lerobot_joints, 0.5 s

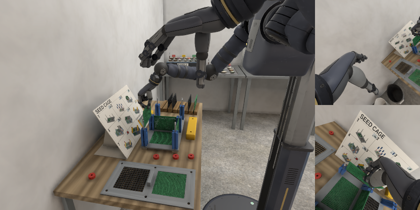R joints 32 12 -36 83 18 -74 28, 593 -80 213, -13 6 -99, 98 13 -12, 0, tips 16 41 124, 21 55 123, 3 53 120, -10 40 66, -22 39 60. L joints -60 60 89 122 104 -66 -14, 360 470 551, 29 -9 -95, -91 27 -30, 96, tips 15 12 123, 21 -106 124, 4 -106 125, -13 -107 122, -28 -104 102. Torso joints 909. Base. Camera 305 863 647, 22 -89 -40, -97 -22 -3
{"right_j1.pos": 32.3, "right_j2.pos": 12.4, "right_j3.pos": -36.1, "right_j4.pos": 83.3, "right_j5.pos": 18.2, "right_j6.pos": -74.2, "right_j7.pos": 28.3, "right_grip.pos": 0, "right_thumb_x.pos": 16.4, "right_thumb_y.pos": 41.0, "right_thumb_z.pos": 123.8, "right_index_x.pos": 21.2, "right_index_y.pos": 55.5, "right_index_z.pos": 123.4, "right_middle_x.pos": 3.1, "right_middle_y.pos": 53.4, "right_middle_z.pos": 120.4, "right_ring_x.pos": -9.9, "right_ring_y.pos": 40.1, "right_ring_z.pos": 66.1, "right_little_x.pos": -21.7, "right_little_y.pos": 39.0, "right_little_z.pos": 59.5, "left_j1.pos": -59.9, "left_j2.pos": 59.6, "left_j3.pos": 88.9, "left_j4.pos": 122.0, "left_j5.pos": 103.7, "left_j6.pos": -66.0, "left_j7.pos": -14.0, "left_grip.pos": 100, "left_thumb_x.pos": 15.0, "left_thumb_y.pos": 12.0, "left_thumb_z.pos": 123.1, "left_index_x.pos": 21.1, "left_index_y.pos": -105.7, "left_index_z.pos": 124.2, "left_middle_x.pos": 4.0, "left_middle_y.pos": -106.2, "left_middle_z.pos": 125.3, "left_ring_x.pos": -12.6, "left_ring_y.pos": -106.9, "left_ring_z.pos": 121.6, "left_little_x.pos": -28.2, "left_little_y.pos": -104.4, "left_little_z.pos": 102.2, "t1.pos": 909.1, "forward.pos": 0.0, "left.pos": 0.0, "turn_left.pos": 0.0}

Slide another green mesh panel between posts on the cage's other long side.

{"right_j1.pos": 31.8, "right_j2.pos": 12.2, "right_j3.pos": -36.2, "right_j4.pos": 82.3, "right_j5.pos": 17.9, "right_j6.pos": -72.9, "right_j7.pos": 28.2, "right_grip.pos": 0, "right_thumb_x.pos": 18.2, "right_thumb_y.pos": 57.3, "right_thumb_z.pos": 116.7, "right_index_x.pos": 20.5, "right_index_y.pos": 46.8, "right_index_z.pos": 119.8, "right_middle_x.pos": 4.4, "right_middle_y.pos": 47.8, "right_middle_z.pos": 117.3, "right_ring_x.pos": -10.2, "right_ring_y.pos": 40.1, "right_ring_z.pos": 66.5, "right_little_x.pos": -21.4, "right_little_y.pos": 39.1, "right_little_z.pos": 59.9, "left_j1.pos": -59.9, "left_j2.pos": 59.7, "left_j3.pos": 88.9, "left_j4.pos": 122.0, "left_j5.pos": 103.7, "left_j6.pos": -66.0, "left_j7.pos": -14.1, "left_grip.pos": 100, "left_thumb_x.pos": 15.0, "left_thumb_y.pos": 12.0, "left_thumb_z.pos": 123.1, "left_index_x.pos": 21.1, "left_index_y.pos": -105.6, "left_index_z.pos": 124.2, "left_middle_x.pos": 4.0, "left_middle_y.pos": -106.2, "left_middle_z.pos": 125.3, "left_ring_x.pos": -12.6, "left_ring_y.pos": -106.9, "left_ring_z.pos": 121.5, "left_little_x.pos": -28.2, "left_little_y.pos": -104.4, "left_little_z.pos": 102.2, "t1.pos": 909.2, "forward.pos": 0.2, "left.pos": 0.0, "turn_left.pos": 0.0}
